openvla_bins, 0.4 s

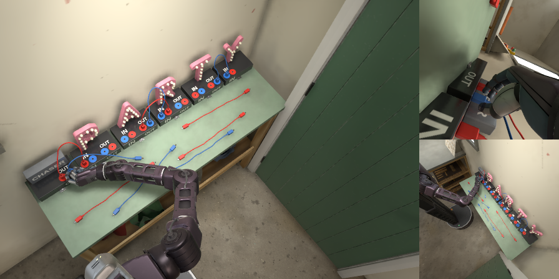R -524 124 1394, -83 -36 43, -55 68 -49, 17, tips 12 25 104, 20 54 105, 5 54 105, -8 33 53, -18 33 47. Base. Camera 2285, 11 -41 -90

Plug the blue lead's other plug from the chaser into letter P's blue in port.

165 138 117 105 163 152 70 128 128 128 128 128 128 128 128 128 128 128 129 128 128 128 128 128 128
